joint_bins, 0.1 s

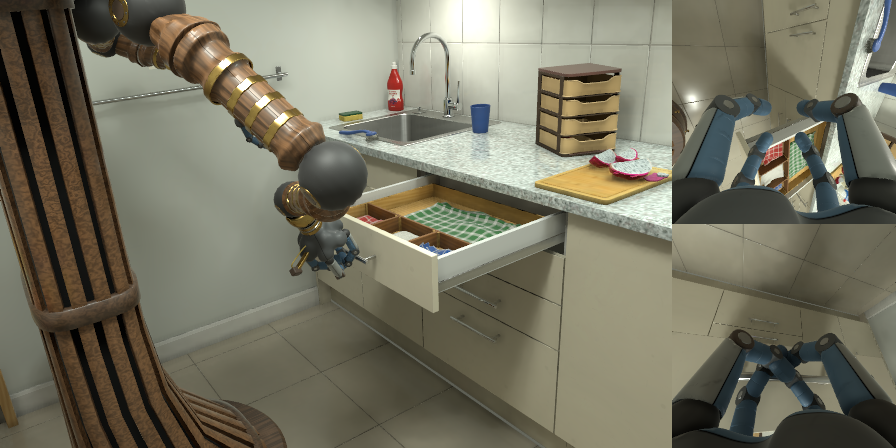R joints 69 57 -142 121 -1 -59 28, 485 -145 772, 52 18 -84, 34 86 39, 0, tips 0 4 133, -1 6 152, -13 4 152, 3 -10 154. L joints 82 84 -117 136 31 -61 -63, 580 358 1019, 57 0 -82, 58 71 41, 57, tips 0 39 179, 38 0 179, 0 -39 179, -38 0 179. Torso joints 455. Base. Camera -214 -1323 1413, 47 81 -35, 84 -53 -8

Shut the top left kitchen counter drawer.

128 128 128 128 128 128 128 20 128 128 128 125 126 130 128 127 126 128 128 128 128 128 128 128 128 128 128 75 128 128 128 128 128 128 128 128 128 128 128 128 128 128 128 128
